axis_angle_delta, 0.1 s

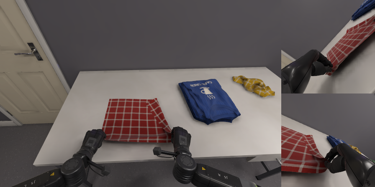R 384 -188 867, 49 0 -87, 80 -38 46, 0, tips 15 42 122, 21 57 125, 4 56 125, -13 52 121, -28 55 109. L 386 173 867, 50 0 -87, -84 26 -48, 0, tips 14 -43 125, 24 -52 126, 4 -51 127, -13 -47 122, -27 -49 109. Base. Head -3 45. Camera 71 -4 1486, 71 -4 -70, -5 -100 0

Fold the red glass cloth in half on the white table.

right position: -0.4 -0.1 -0.9; rotation: 0.05 1.00 0.00 1.2; thumb: 0.1 0.8 -0.3; index: 0.0 -0.6 -0.2; middle: 0.0 -0.3 -0.1; ring: 0.0 0.0 0.0; little: 0.0 0.0 0.0
left position: -0.5 0.0 -0.9; rotation: 0.05 1.00 0.00 1.2; thumb: 0.4 -2.2 -0.8; index: -0.4 1.4 -0.6; middle: 0.1 0.7 -0.4; ring: 0.0 0.0 0.0; little: 0.0 -0.1 0.0
